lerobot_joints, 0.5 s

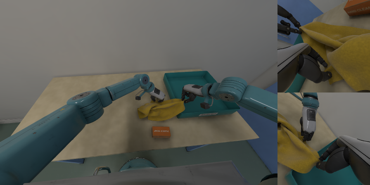R joints 25 73 -30 130 51 -58 32, 431 -291 911, 2 1 -100, 94 34 2, 0, tips 16 35 125, 17 51 126, 6 45 63. L joints 71 -10 -80 45 92 -52 -72, 496 -162 818, 19 -10 -98, 33 94 -3, 8, tips 15 -29 124, 16 -61 126, 6 -43 74. Torso joints 295. Base. Head -5 51. Camera 149 -6 1345, 63 -5 -77, -8 -100 0
{"right_j1.pos": 25.3, "right_j2.pos": 73.4, "right_j3.pos": -30.0, "right_j4.pos": 129.9, "right_j5.pos": 51.2, "right_j6.pos": -57.7, "right_j7.pos": 32.0, "right_grip.pos": 0, "right_thumb_x.pos": 15.8, "right_thumb_y.pos": 34.9, "right_thumb_z.pos": 124.7, "right_index_x.pos": 17.1, "right_index_y.pos": 51.1, "right_index_z.pos": 125.6, "right_middle_x.pos": 6.4, "right_middle_y.pos": 44.8, "right_middle_z.pos": 62.6, "left_j1.pos": 70.6, "left_j2.pos": -10.3, "left_j3.pos": -79.9, "left_j4.pos": 44.5, "left_j5.pos": 92.1, "left_j6.pos": -52.5, "left_j7.pos": -71.6, "left_grip.pos": 8, "left_thumb_x.pos": 14.7, "left_thumb_y.pos": -29.2, "left_thumb_z.pos": 124.4, "left_index_x.pos": 15.8, "left_index_y.pos": -61.0, "left_index_z.pos": 125.6, "left_middle_x.pos": 6.1, "left_middle_y.pos": -43.3, "left_middle_z.pos": 73.8, "t1.pos": 295.2, "forward.pos": 0.0, "left.pos": 0.0, "turn_left.pos": 0.0, "pan.pos": -4.9, "tilt.pos": 50.6}

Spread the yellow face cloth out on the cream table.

{"right_j1.pos": 25.3, "right_j2.pos": 73.4, "right_j3.pos": -30.0, "right_j4.pos": 129.9, "right_j5.pos": 51.3, "right_j6.pos": -57.6, "right_j7.pos": 32.0, "right_grip.pos": 0, "right_thumb_x.pos": 17.8, "right_thumb_y.pos": 62.5, "right_thumb_z.pos": 113.4, "right_index_x.pos": 21.8, "right_index_y.pos": 24.3, "right_index_z.pos": 112.0, "right_middle_x.pos": 6.4, "right_middle_y.pos": 44.8, "right_middle_z.pos": 63.0, "left_j1.pos": 71.7, "left_j2.pos": -11.3, "left_j3.pos": -83.0, "left_j4.pos": 43.4, "left_j5.pos": 95.4, "left_j6.pos": -50.9, "left_j7.pos": -71.8, "left_grip.pos": 0, "left_thumb_x.pos": 15.4, "left_thumb_y.pos": -37.8, "left_thumb_z.pos": 124.5, "left_index_x.pos": 16.9, "left_index_y.pos": -50.8, "left_index_z.pos": 125.9, "left_middle_x.pos": 5.7, "left_middle_y.pos": -43.4, "left_middle_z.pos": 74.2, "t1.pos": 295.0, "forward.pos": 0.0, "left.pos": 0.1, "turn_left.pos": 0.0, "pan.pos": -4.9, "tilt.pos": 50.6}
